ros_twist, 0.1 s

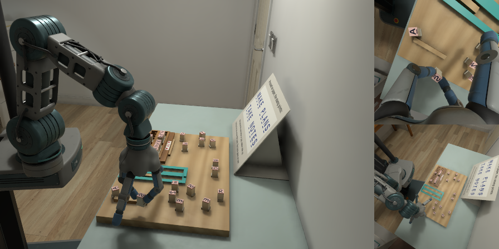R 405 -288 88, 0 0 -100, 88 -47 0, 16, tips 0 -17 157, 120 0 141, 0 18 157, -120 0 142. Base. Camera 427 -978 635, 13 89 -43, 99 -12 3

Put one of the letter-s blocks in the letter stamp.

twist: {linear: {x: 0.028, y: 0.136, z: 0.078}, angular: {x: -0.01, y: -0.02, z: 0.07}}
gripper: {position: 0.013}
thumb: {thumb_x: 0.000, thumb_y: 0.000, thumb_z: 0.000}
index: {index_x: -0.010, index_y: 0.000, index_z: 0.014}
middle: {middle_x: 0.000, middle_y: 0.000, middle_z: 0.000}
ring: {ring_x: 0.000, ring_y: 0.000, ring_z: 0.000}
cmd_vel: {linear: {x: 0.000, y: 0.000}, angular: {z: 0.00}}
